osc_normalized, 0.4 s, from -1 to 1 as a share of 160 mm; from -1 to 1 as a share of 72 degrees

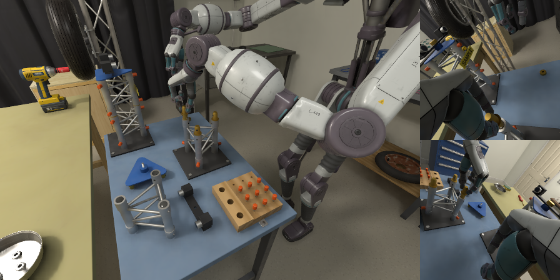R 601 -441 974, 0 0 -100, 71 71 0, 11, tips 21 36 154, 23 80 154, 9 54 93. L 646 -153 932, 1 3 -100, -59 80 2, 4, tips 21 -40 153, 24 -74 155, 9 -55 79. Base. Camera 797 528 1283, -29 -75 -60, -93 36 -1

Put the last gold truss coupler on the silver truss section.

[0.000, 0.000, 0.000, 0.000, 0.000, 0.000, 0.82, 0.000, 0.000, 0.000, 0.000, 0.000, 0.000, 0.000, 0.000, 0.000, -0.004, 0.000, -0.114, 0.000, 0.000, 0.007, 1.00, 0.000, 0.000, 0.000, 0.000, 0.000, 0.000, 0.000, 0.000, 0.000, 0.000, 0.000, 0.000]
